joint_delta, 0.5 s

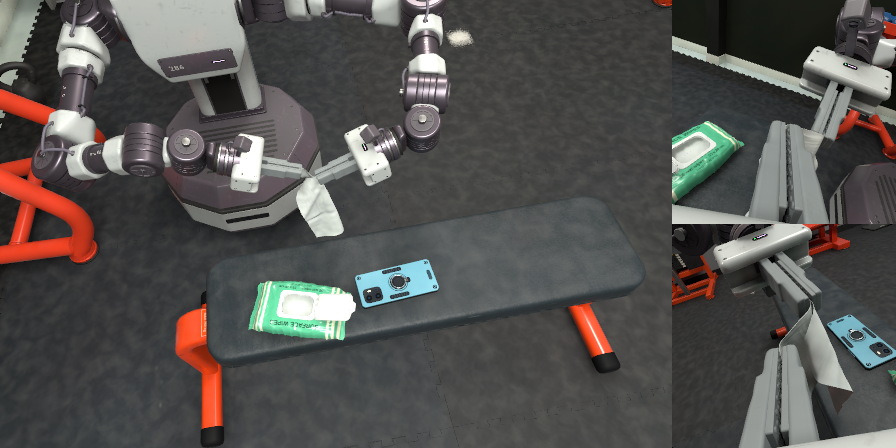R joints 73 14 -66 98 -39 -7 78, 524 217 607, 16 94 -32, 99 -17 0, 1. L joints 96 67 -105 88 -10 58 75, 562 234 626, 17 -96 -21, -99 -17 0, 2. Torso joints 220. Camera 1094 235 1301, -53 3 -85, 16 98 -7

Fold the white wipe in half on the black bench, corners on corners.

R502479496488500507493499 L500500500500500500500499
